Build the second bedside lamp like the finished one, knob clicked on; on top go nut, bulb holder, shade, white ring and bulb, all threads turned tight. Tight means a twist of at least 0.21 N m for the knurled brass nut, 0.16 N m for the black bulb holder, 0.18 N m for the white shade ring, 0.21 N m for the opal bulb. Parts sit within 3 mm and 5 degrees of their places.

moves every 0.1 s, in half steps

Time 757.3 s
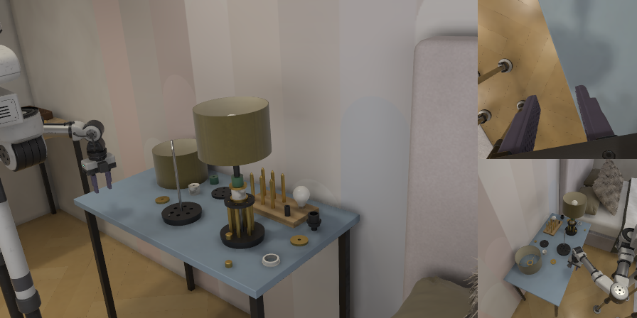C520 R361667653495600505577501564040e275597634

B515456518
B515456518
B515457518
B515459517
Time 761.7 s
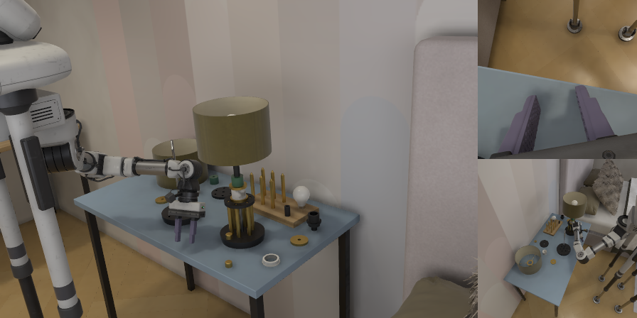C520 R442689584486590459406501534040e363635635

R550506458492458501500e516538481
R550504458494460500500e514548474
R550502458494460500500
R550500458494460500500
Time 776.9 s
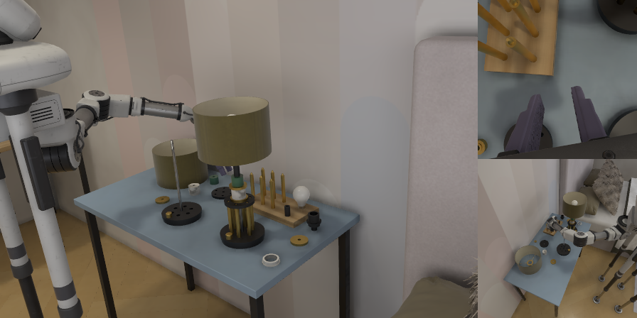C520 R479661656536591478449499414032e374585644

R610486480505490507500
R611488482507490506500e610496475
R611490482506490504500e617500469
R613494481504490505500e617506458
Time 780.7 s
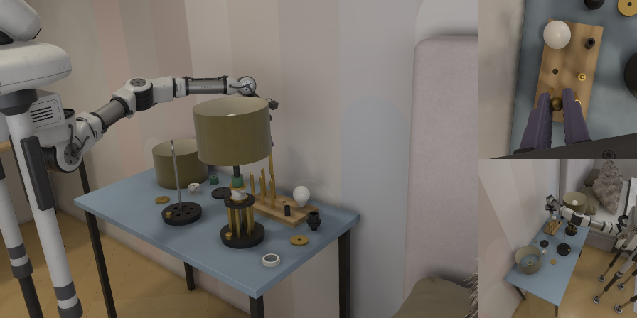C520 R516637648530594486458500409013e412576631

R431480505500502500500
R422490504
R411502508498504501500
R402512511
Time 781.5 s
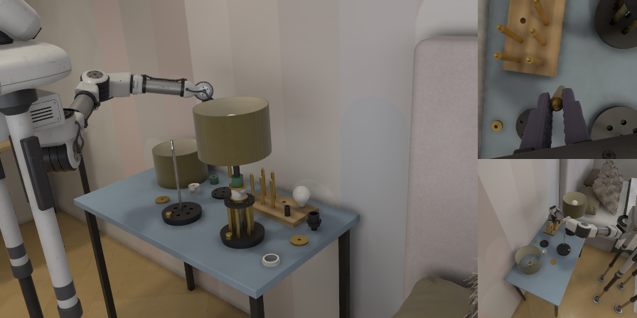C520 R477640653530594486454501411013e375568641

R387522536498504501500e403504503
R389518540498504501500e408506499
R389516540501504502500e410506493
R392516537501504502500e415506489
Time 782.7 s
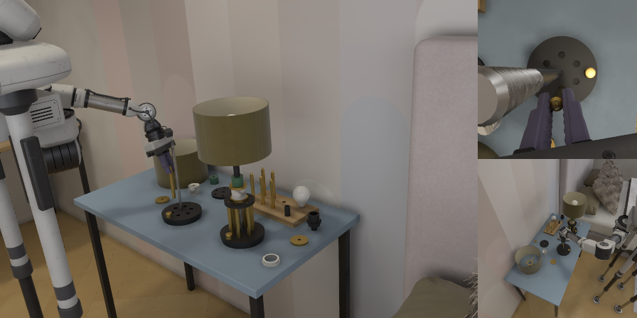C520 R425655648528595484449501414013e329569632

R475550456e481512494
R486544473e492514501
R494528489
R499510496
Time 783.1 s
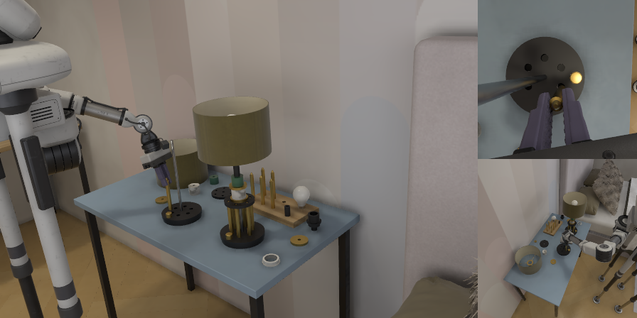C520 R423662643527595483448500415013e326571631

hold
hold
R503508501
R504518500
R504524500
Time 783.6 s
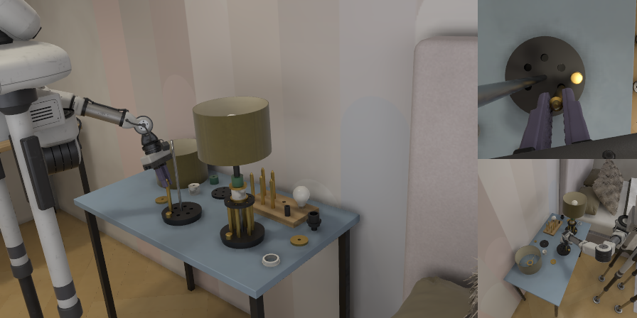C520 R423664644527595483448500415013e327572632

R504522499
R502520499
R500516500
R498510501
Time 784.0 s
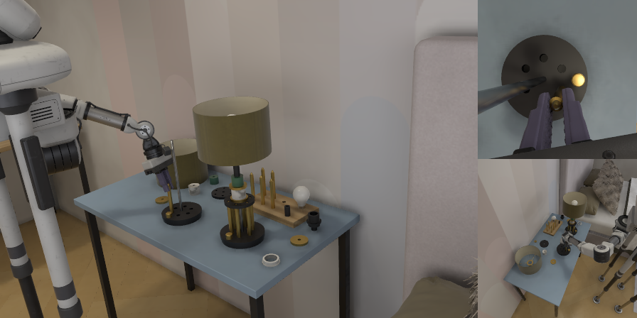C520 R424668643527595483448500415013e328575633

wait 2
R500504500500500500500
hold
R500504500500500500510
R500504500500500500508
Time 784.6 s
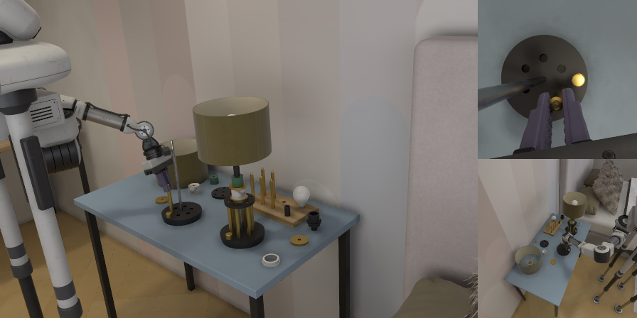C520 R423668643528595483448500415013e327575633

hold
hold
hold
hold
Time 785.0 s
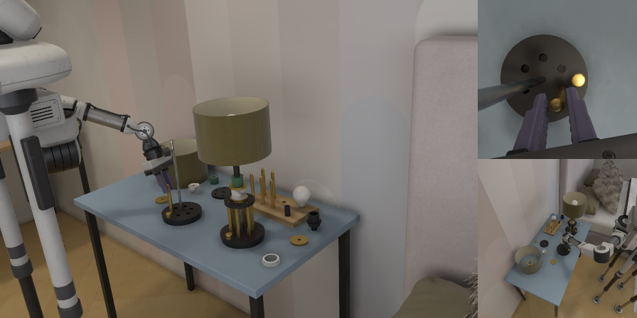C520 R423669643528595483448500415021e327575633

R497486503
R490460508500504500500
R491442516500506500500e491472486
R498436524500510500500
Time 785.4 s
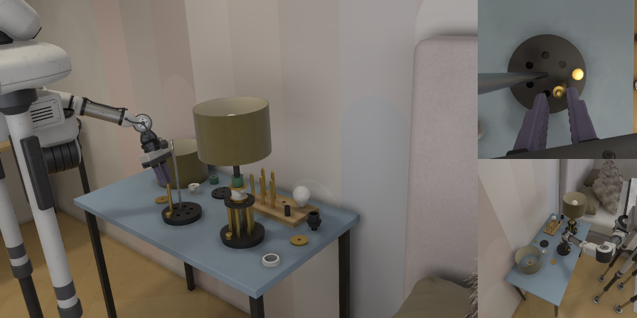C520 R422661646527595482445500416021e326572631

R512446532498510501509
R527456537498512501500
R548470542498512501500
R569482547498514501500e572518537
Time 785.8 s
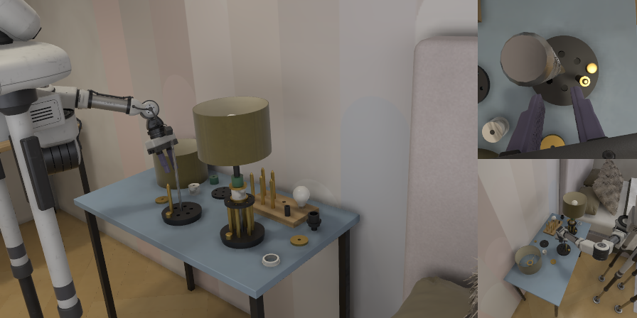C520 R429652653526594479438499421030e331572634

R586496547498516501500e590524541
R595504543500518500500e600528539
R599508531499518498500e602528532
R600508516499518498500
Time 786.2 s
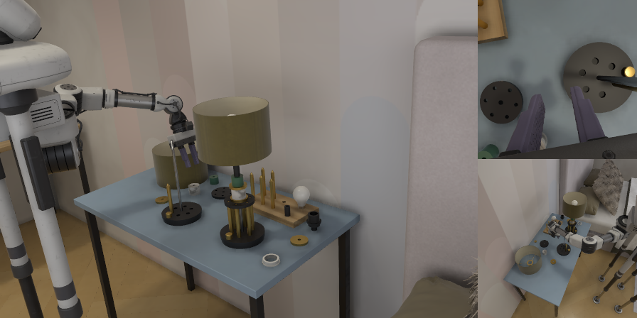C520 R448653661523594474429498430030e350577642

R601510496502518499500
R606508479502518499500
R607506466502518499500e602516504
R609506459501518497500e602514498
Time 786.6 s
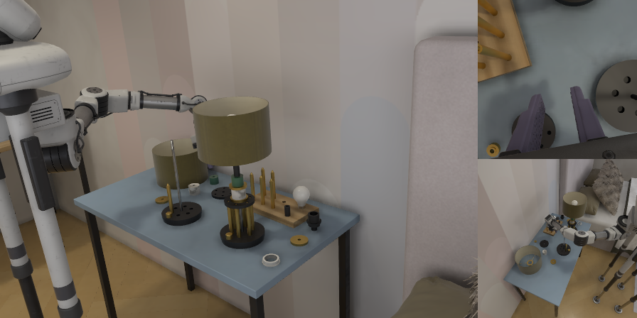C520 R469654656519594472420498440030e371582644

R607508455501518497500e606514492
R609510455500518500500
R609510455500520500500
R610510456501520497500
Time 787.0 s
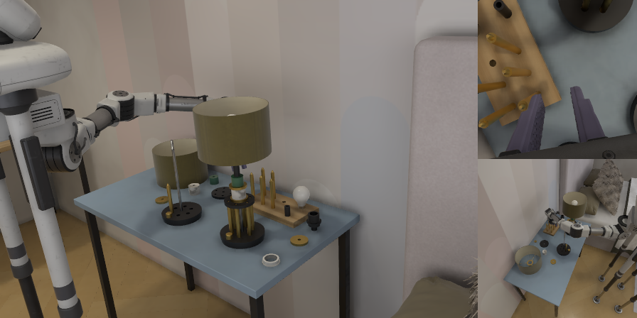C520 R491656647516594469413498451030e393587641

R609510459501518497500e617524458
R609510459504518499500e616520445
R597510463506516498500e607518443
R576508474506512498500
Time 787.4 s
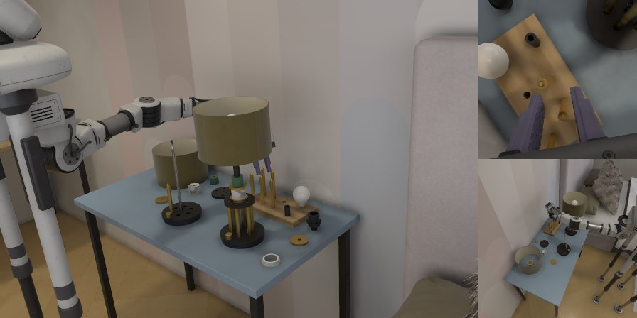C520 R512659639513594469408500462030e416591631

R547506484
R521500494502502499500
hold
hold
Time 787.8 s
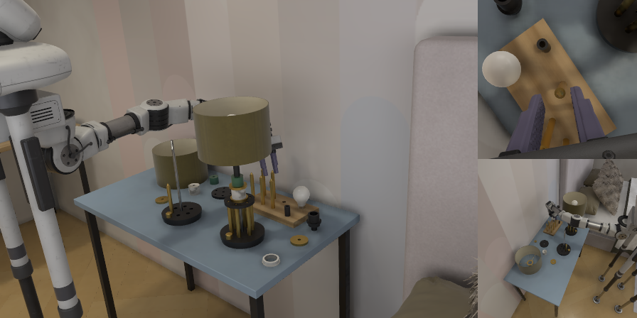C520 R516659638512595470407501463030e423593626

R500500500
R500504500
R500526496
R500548494498500501500
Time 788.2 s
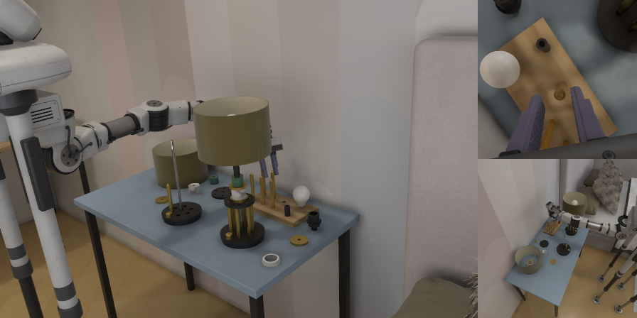C520 R516662637513595470407501463030e423594626

R500556494
R499546498
R500526500
hold
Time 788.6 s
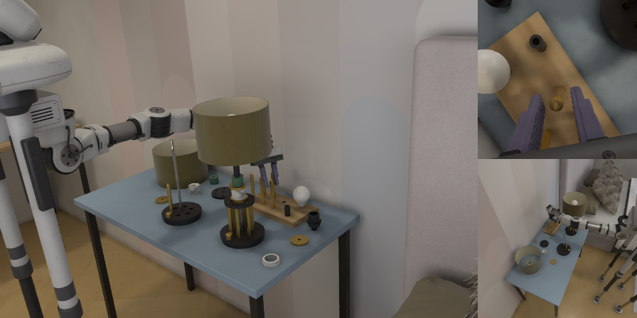C520 R516670637512594469407500463030e424600626

hold
R500500500500500500470
hold
hold
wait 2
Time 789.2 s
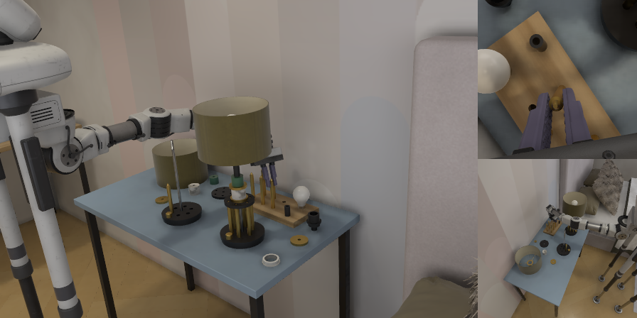C520 R516670637512594469407500463013e424600625

hold
hold
hold
R500480500
R498462501e491472505
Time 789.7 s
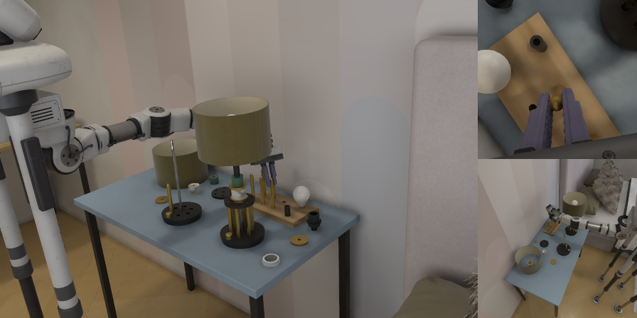C520 R516668637512594469407500463013e424599626

R481462505498500501500
R457478510493500505500
R425492517489500511500
R401492522486502514500
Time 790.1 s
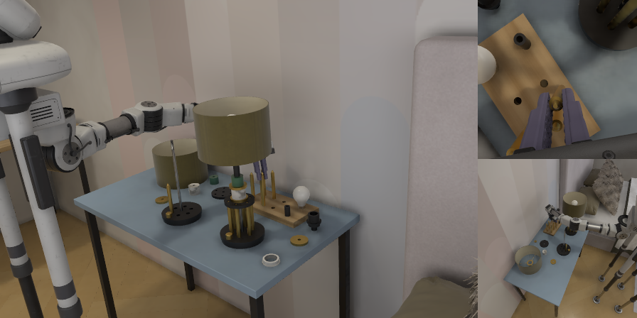C520 R505664639508593465407494464013e417595630

R386490526487510511500
R382484527489518506500
R385480529496524501500
R385476530499524498500e401462533
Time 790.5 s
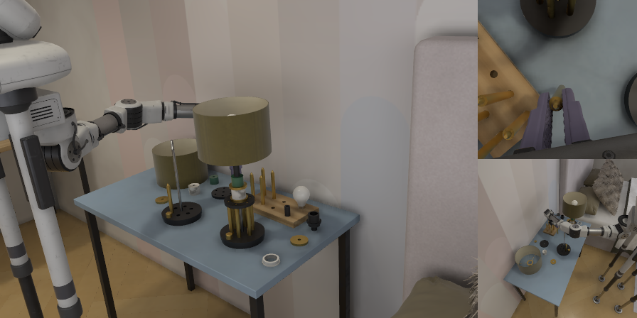C520 R482660645501592460404490476013e399594640

R387470528500524496500e401454527
R387468528500524496500
R388468525502526495500
R386470526502526495500
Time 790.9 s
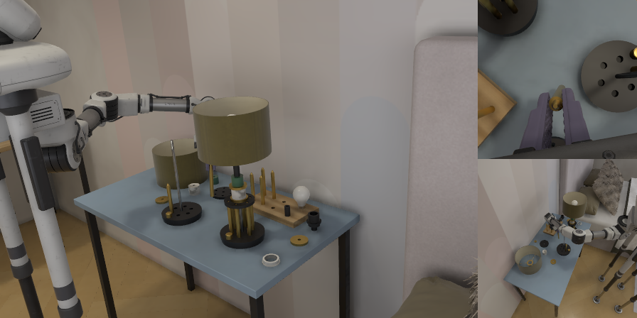C520 R459654650498592462400495492013e379587644

R386474522504524494500e398472502
R389484516503518497500e400472495
R398498508503512497500
R408512505503504497500
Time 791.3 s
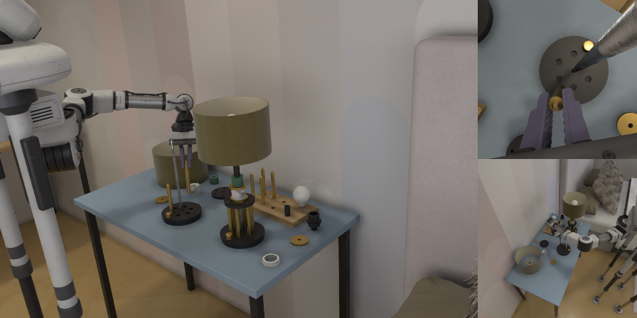C520 R438652653497594465400498503013e358582644

R423530499503502497500
R436542494503500497500
R457548493e459516492
R475544497502500499500e477514496
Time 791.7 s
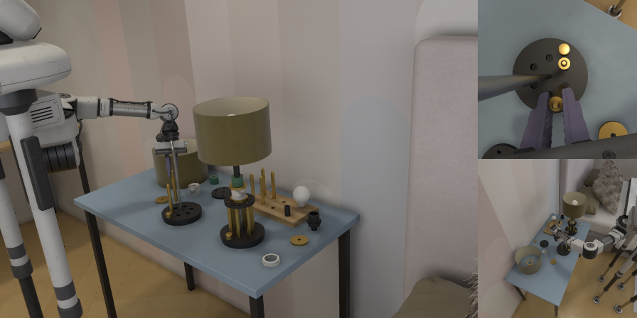C520 R426660652499594467400500503013e345584641

R491528499e493504498
Re500502500
hold
hold
hold
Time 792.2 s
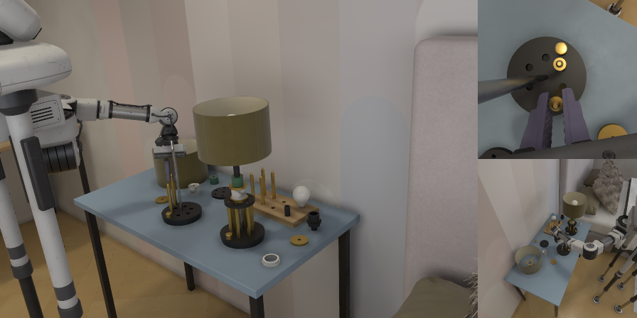C520 R426663652499594467400500503013e344585641

R497508499501500497500
R496518495
R496522495
R499522498
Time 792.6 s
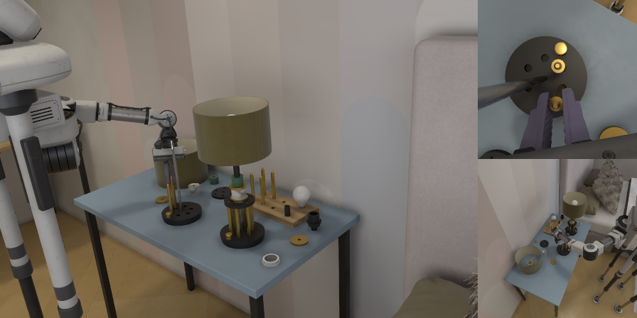C520 R425665652500595468400501503013e343587641

R500520500
R500518500
R500510500
R500504500
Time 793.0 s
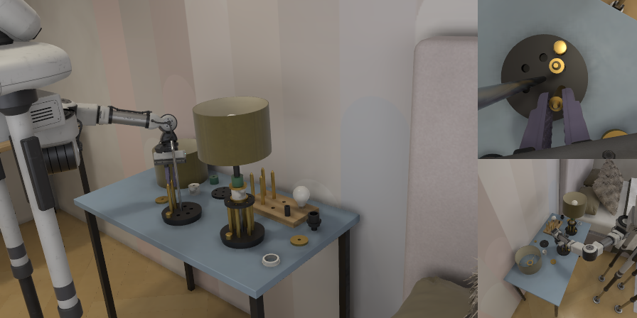C520 R425669652500595467400501503013e343589641

R500502500502500499500
hold
hold
R500504500500500500510
R500504500500500500508
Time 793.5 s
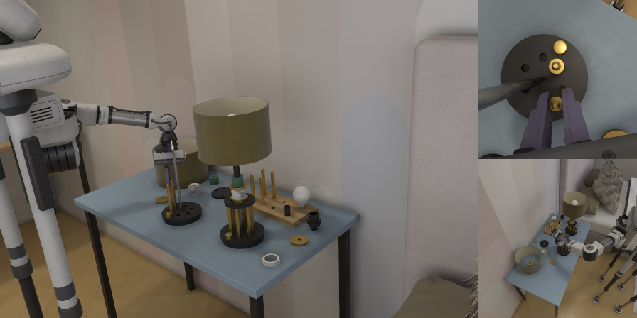C520 R425669652500595468400501503013e343589641

hold
hold
hold
R500498500
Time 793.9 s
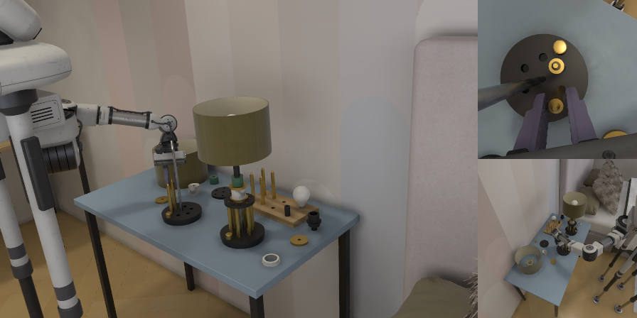C520 R425669652500595468400501503021e343589641

R502486506
R503462514500498500500
R509444518e508468499
R516440520500498500500
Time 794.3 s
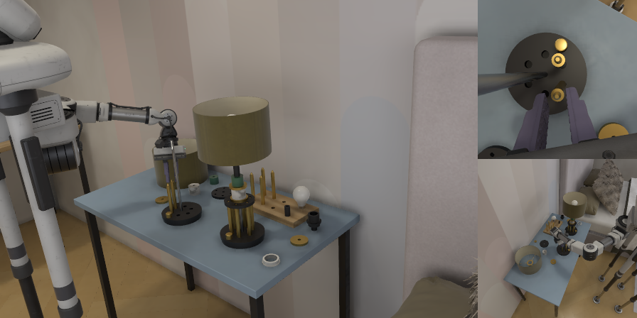C520 R426663654500595468400501502021e343586641

R534446515500498500509
R548456509498496501500
R565468503
R579482500500496500500
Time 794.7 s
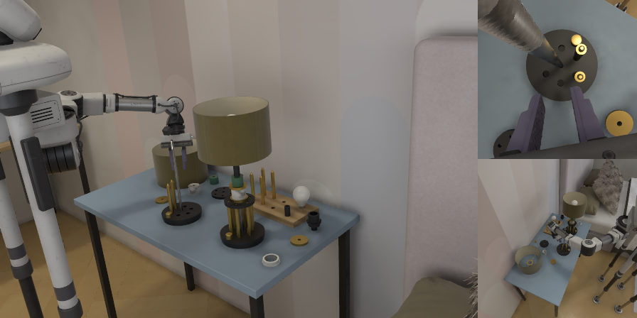C520 R435653656501594467400501500030e351583643

R596494494500496500500e583504511
R607504489499494498500e595506509
R614510485499494498500e602510504
R614512485500494500500
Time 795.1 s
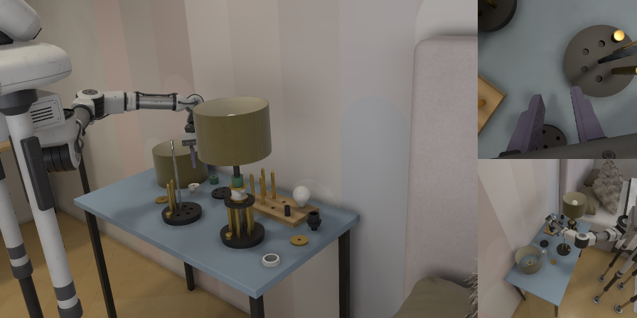C520 R455653654502594466400501497030e370584644

R614512485502494499500
R614514485502494499500
R616514484e613520477
R616512484500496500500e618518466
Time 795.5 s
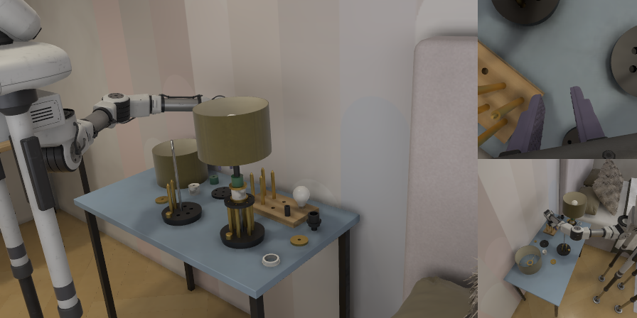C520 R478656651503594467400501493030e392589642

R616512484502494499500e619518457
R614512485502494499500
R600508488502494499500
R578508492
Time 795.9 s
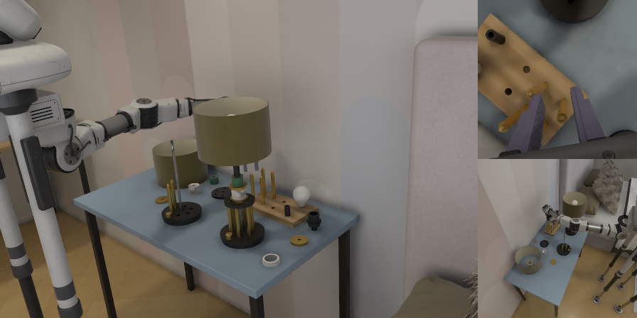C520 R501658648503594467401500490030e416594631

R550504496
R523502498
hold
hold
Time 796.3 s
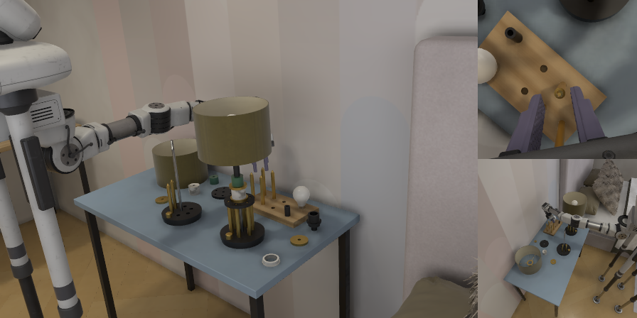C520 R507659647504594467401500489030e425596625

hold
R500526496501500497500
R499550492
R498558494
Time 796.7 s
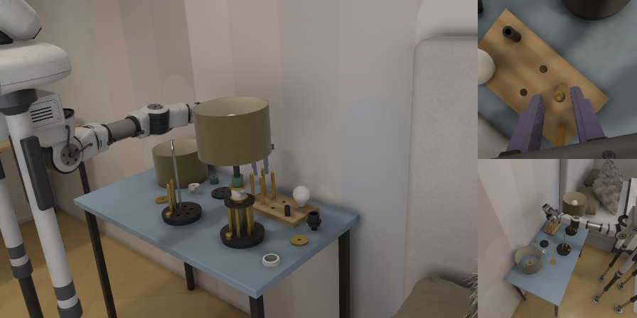C520 R507664646505594468401501489030e423598626

R499544498
R500524500
R500510500
hold
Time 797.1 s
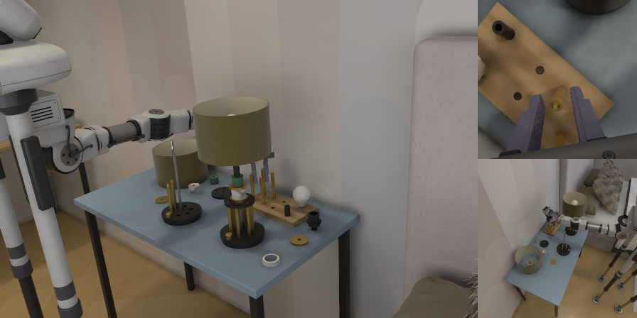C520 R507670646505594467401501489030e424601626

R500500500500500500470
hold
hold
hold
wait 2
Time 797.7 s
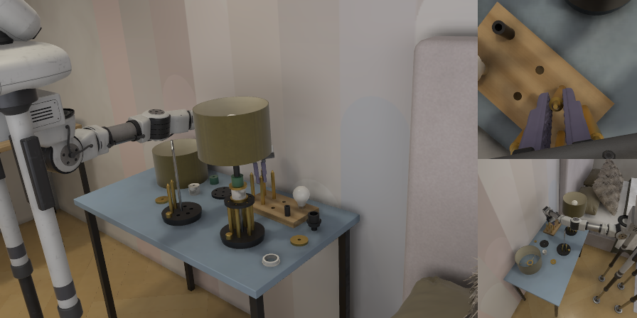C520 R507670646505594467401501489013e424601626

hold
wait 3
R500482500
R498464501e492474507
R484458502499506498500
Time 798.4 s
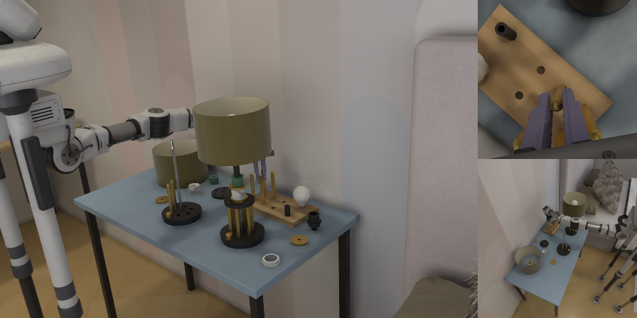C520 R507667646505594467401501489013e423599626

R463468503497512497500
R433476508495522498500
R408478511496532500500
R392480513497536499500e405474549
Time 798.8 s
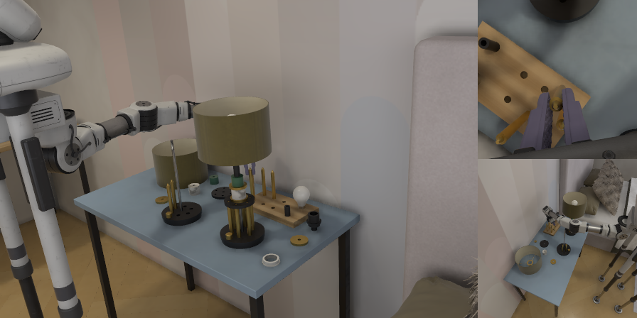C520 R495661648502594465400503503013e410595635

R387482513500538500500e407470542
R385484513500538500500e404472534
R385484513500538500500
R385484513500538500500
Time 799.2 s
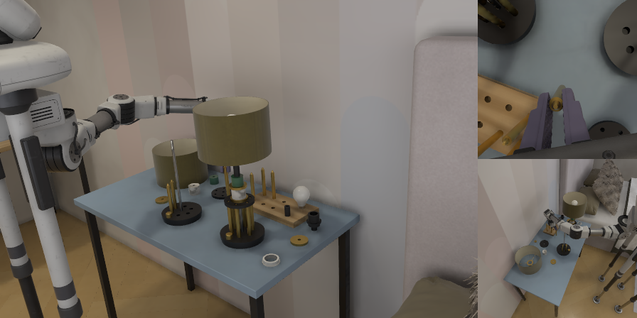C520 R472657650494594466404504529013e391589642

R387482513501538502500
R386480511501538502500e416474510
R391482511501538502500e416470504
R401490510501534502500
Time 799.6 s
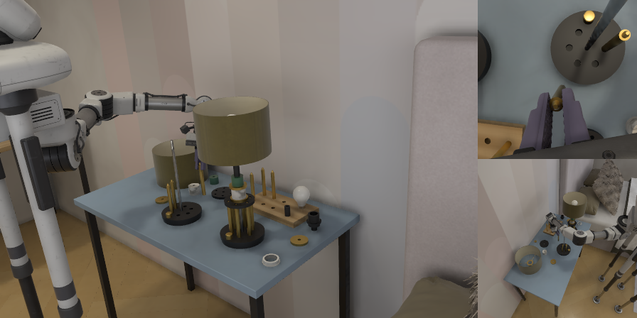C520 R450654652486594470415504553013e372584644

R416502508501528504500
R436518507503524503500
R455532504503520503500
R474542504501512502500
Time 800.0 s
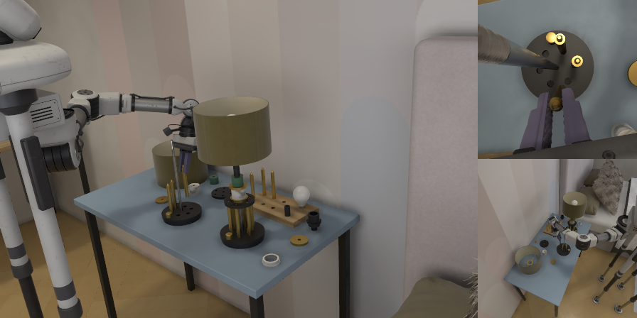C520 R436657654479595475426501567013e362584644

R486542503501506502500e496516501
R494528502e500504500
hold
hold
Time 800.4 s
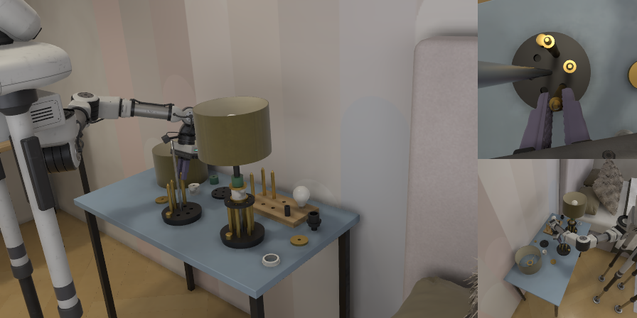C520 R434663654478595476427501569013e362586644

hold
hold
R497510499501500497500
R496520500
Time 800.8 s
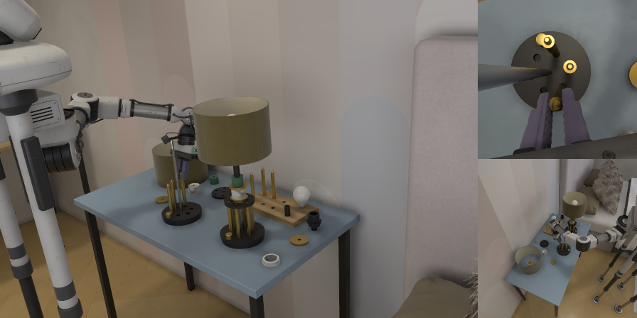C520 R434664654479595477427501569013e362586644

R496524500
R500522500
R500520500
R500518500
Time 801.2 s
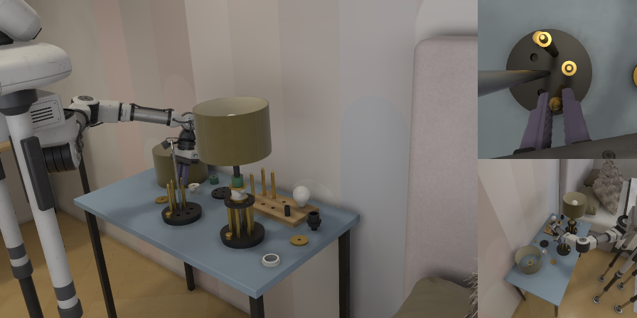C520 R433668654479595477427501569013e361589645

R500510500
hold
hold
R500504500499500498510
R500504500499500498508
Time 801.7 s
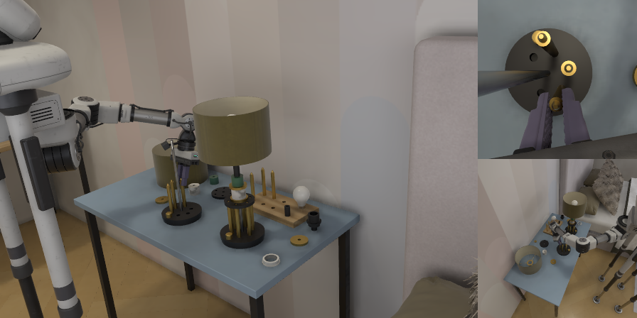C520 R433669654479595476427501569013e361590645

hold
hold
hold
hold
